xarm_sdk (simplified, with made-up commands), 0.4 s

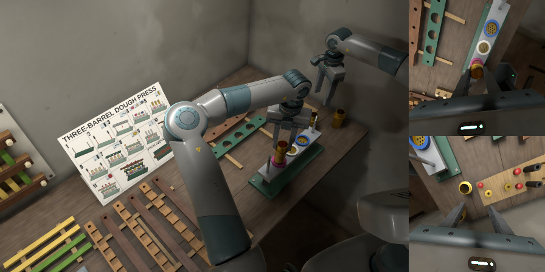R 761 -346 137, 0 1 -100, 100 -7 0, 73. L 537 -50 189, 0 0 -100, -56 -83 0, 37. Base. Camera -39 345 997, 65 -14 -75, -28 -96 -6
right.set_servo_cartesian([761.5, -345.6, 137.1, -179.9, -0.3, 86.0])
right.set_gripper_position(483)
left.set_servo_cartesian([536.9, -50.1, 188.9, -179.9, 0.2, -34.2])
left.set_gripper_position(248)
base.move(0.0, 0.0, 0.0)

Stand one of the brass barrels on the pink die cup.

right.set_servo_cartesian([761.4, -345.4, 137.3, -179.9, -0.2, 86.0])
left.set_servo_cartesian([537.5, -49.3, 186.2, -179.9, 0.1, -34.2])
left.set_gripper_position(181)
